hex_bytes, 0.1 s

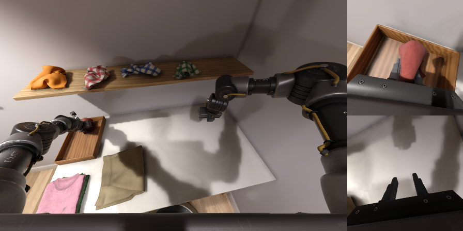R 190 535 455, -1 94 35, 100 1 2, 40. L -662 712 532, -30 79 53, 93 11 36, 22. Base. Head 0 48. Camera 1527, 0 74 67, 100 0 0

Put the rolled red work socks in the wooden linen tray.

800800800800800800A368018177FF8567F8846CEC800800800800800
